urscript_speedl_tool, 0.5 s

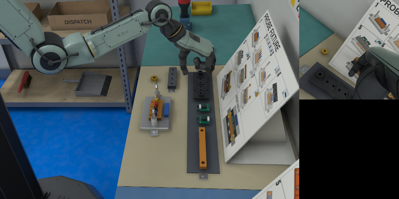R 113 686 1011, -1 100 4, 100 1 -5, 41, tips 20 15 149, 19 97 150, 8 53 89, -13 49 80. Camera 771, -5 62 78, 100 8 0

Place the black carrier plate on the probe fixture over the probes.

speedl(in_tool([0.010, 0.017, 0.047, 0.00, -0.06, 0.05]), a=5)
rq_move(164)
set_thumb([0.000, 0.000, 0.000])
set_index([0.000, 0.000, 0.000])
set_middle([0.000, 0.000, 0.000])
set_ring([0.000, 0.000, 0.000])
